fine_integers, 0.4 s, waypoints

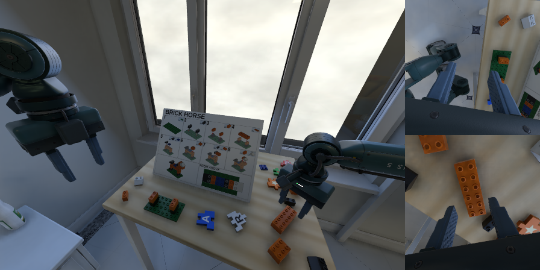R 387 -253 66, 0 0 -100, 80 60 0, 46. L 337 272 245, 0 0 -100, 90 -43 0, 46. Base. Camera 120 4 448, 88 4 -48, 4 -100 0
38736,-25282,6606,13966,28137,-75,4563,33665,27224,24519,26576,16753,36,4639,0,0,0

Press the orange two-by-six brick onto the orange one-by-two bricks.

38733,-25304,5806,13944,28119,-45,4563,31794,26902,27330,26614,16761,-40,4639,7,3,0
